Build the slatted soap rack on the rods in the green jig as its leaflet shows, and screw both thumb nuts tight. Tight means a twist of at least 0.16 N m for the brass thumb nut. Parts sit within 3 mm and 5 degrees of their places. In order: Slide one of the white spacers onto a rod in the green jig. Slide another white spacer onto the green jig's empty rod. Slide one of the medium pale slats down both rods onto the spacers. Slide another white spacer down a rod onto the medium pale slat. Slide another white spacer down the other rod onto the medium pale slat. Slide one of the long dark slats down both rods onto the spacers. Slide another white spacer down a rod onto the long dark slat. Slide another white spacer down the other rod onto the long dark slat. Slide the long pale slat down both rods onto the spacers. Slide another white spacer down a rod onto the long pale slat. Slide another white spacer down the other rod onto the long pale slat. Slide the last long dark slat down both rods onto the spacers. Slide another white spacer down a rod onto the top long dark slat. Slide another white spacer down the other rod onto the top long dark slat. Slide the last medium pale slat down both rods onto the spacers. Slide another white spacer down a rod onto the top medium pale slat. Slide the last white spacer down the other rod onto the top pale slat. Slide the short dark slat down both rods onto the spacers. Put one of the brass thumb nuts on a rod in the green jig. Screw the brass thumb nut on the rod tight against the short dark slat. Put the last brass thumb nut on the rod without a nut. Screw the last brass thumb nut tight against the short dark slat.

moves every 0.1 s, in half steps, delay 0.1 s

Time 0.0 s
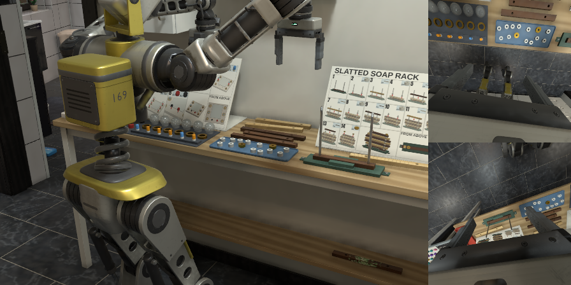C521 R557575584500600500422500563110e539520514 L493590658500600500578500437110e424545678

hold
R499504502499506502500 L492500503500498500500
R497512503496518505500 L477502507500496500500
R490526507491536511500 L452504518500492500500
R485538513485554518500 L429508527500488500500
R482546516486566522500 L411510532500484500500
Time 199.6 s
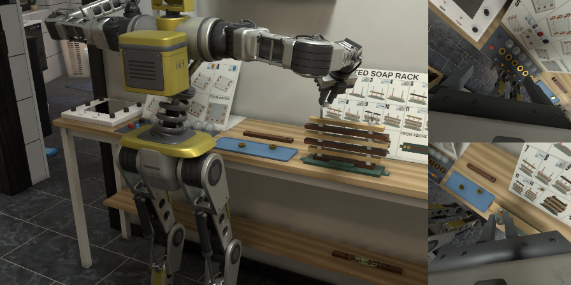C521 R585613622486583554597500525019e556558531 L423591730500600500600500497110e363555695

hold
hold
R497500512
R494502524
R493502530
R492502527
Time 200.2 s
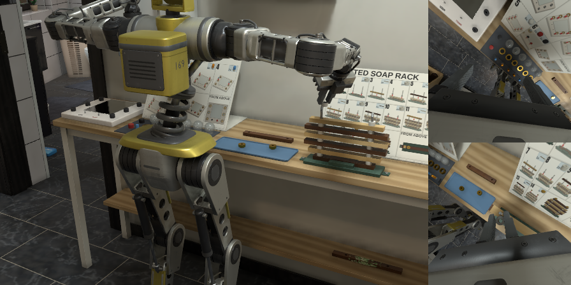C521 R584613625486583554597500525019e558558532 L423591730500600500600500497110e363555695

R494502519
R498502510
R500506504
R500510500
R500512500
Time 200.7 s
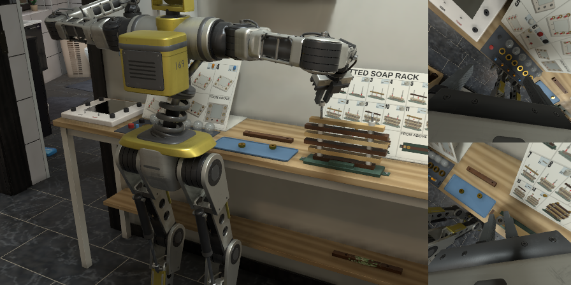C521 R583615629486583554597500525019e561557534 L423591730500600500600500497110e363555695

R500510500
R500506500
R500502500498498499500
hold
hold
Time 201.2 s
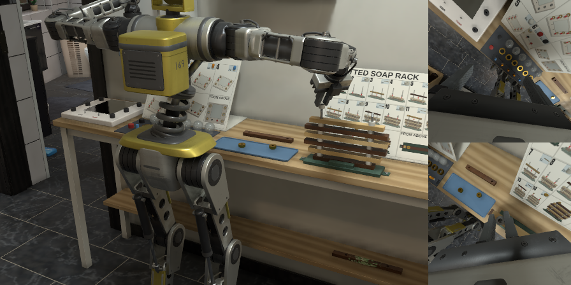C521 R583616629486583554597500526019e562557535 L423591730500600500600500497110e363555695

R500512500
R500526500
R501536498
R501536498e507506503
R500526500
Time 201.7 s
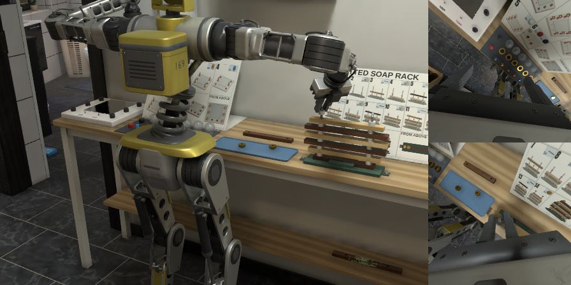C521 R583623629485583553597500526019e564557536 L423591730500600500600500497110e363555695

R500512500
R500504500
hold
hold
R500500500500500500514
R500500500500500500509
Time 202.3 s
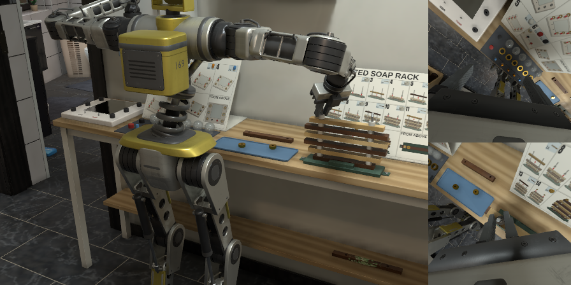C521 R583625629486583554597500526019e564558536 L423591730500600500600500497110e363555695

hold
hold
R500496500
R498480499
R497462501500500500504
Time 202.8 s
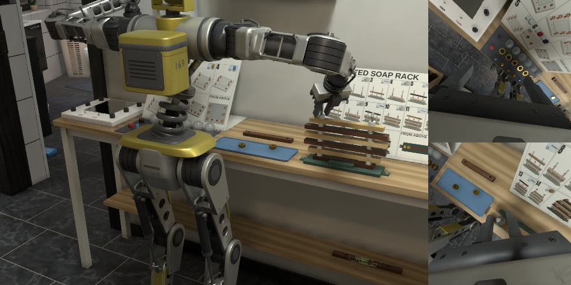C521 R583624629486583554597500526028e563557536 L423591730500600500600500497110e363555695

R492454512498496499500
R483460528496490498500
R468494551493482497500
R456532568487474494500
R450552576487470494500
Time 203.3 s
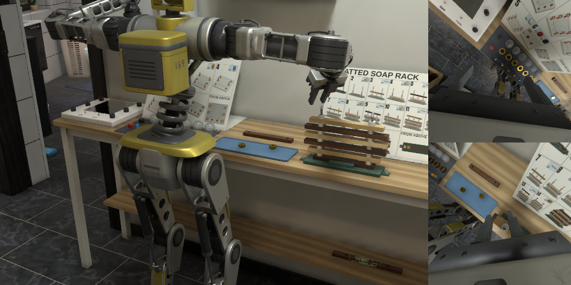C521 R579616635483585550594500533032e568557540 L423591730500600500600500497110e363555695

R448556577487470494500
R450554576488470492500
R450554576489470491500
R450554576489470491500
R452554577489470491500e531520641
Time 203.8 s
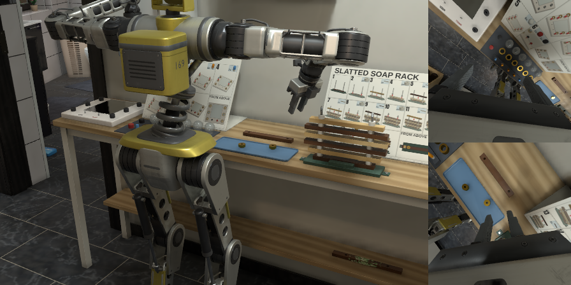C521 R564633658477592531579500561032e591563577 L423591730500600500600500497110e363555695

R451554579490470489500e516522639
R453550580491470487500e500528636
R450552576490470489500e487526632
R454550573492472490500
R466538557495478491500
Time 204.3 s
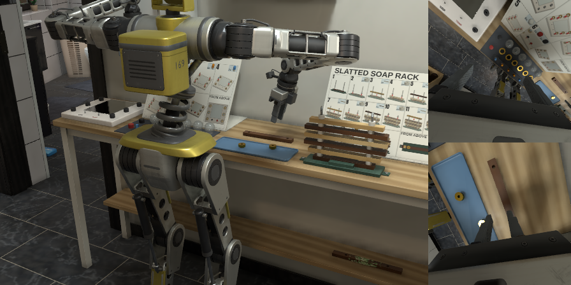C521 R552646678479597516561500580032e592568608 L423591730500600500600500497110e363555695

R477526536498486495500
R490512517499494497500
hold
R500500500
hold
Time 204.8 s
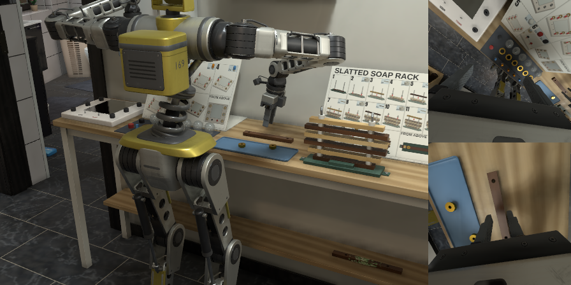C521 R547652687482598510551500586032e588572622 L423591730500600500600500497110e363555695

hold
R500510500
R500522500
R501534498
R502542501
R500540500500502500500
